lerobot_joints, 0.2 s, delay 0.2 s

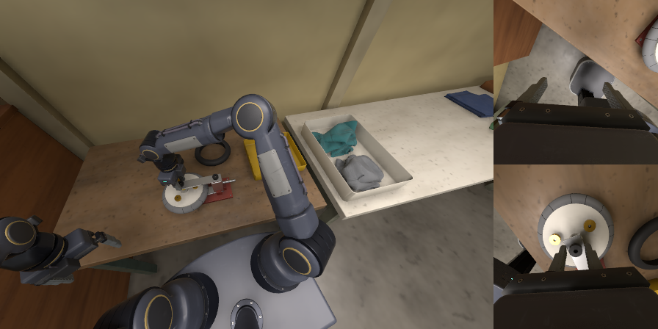R joints -22 57 27 79 -41 68 -1, 454 94 926, 0 0 -100, 90 -44 0, 36. L joints 0 -14 -17 129 -27 61 16, 252 338 991, 0 0 -100, 36 -93 0, 110. Torso joints 504. Base. Camera 40 -27 1509, 55 -23 -80, -38 -92 0
{"right_j1.pos": -21.8, "right_j2.pos": 56.8, "right_j3.pos": 27.4, "right_j4.pos": 79.5, "right_j5.pos": -41.2, "right_j6.pos": 68.4, "right_j7.pos": -0.8, "right_grip.pos": 32, "left_j1.pos": -0.1, "left_j2.pos": -14.5, "left_j3.pos": -17.3, "left_j4.pos": 128.6, "left_j5.pos": -26.8, "left_j6.pos": 61.4, "left_j7.pos": 16.0, "left_grip.pos": 100, "t1.pos": 504.2, "forward.pos": 0.0, "left.pos": 0.0, "turn_left.pos": 0.0}

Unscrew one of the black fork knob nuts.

{"right_j1.pos": -28.6, "right_j2.pos": 54.6, "right_j3.pos": 15.7, "right_j4.pos": 79.4, "right_j5.pos": -31.3, "right_j6.pos": 64.6, "right_j7.pos": 45.6, "right_grip.pos": 32, "left_j1.pos": -0.1, "left_j2.pos": -14.5, "left_j3.pos": -17.4, "left_j4.pos": 128.6, "left_j5.pos": -26.8, "left_j6.pos": 61.5, "left_j7.pos": 16.0, "left_grip.pos": 100, "t1.pos": 504.1, "forward.pos": 0.0, "left.pos": 0.0, "turn_left.pos": 0.0}
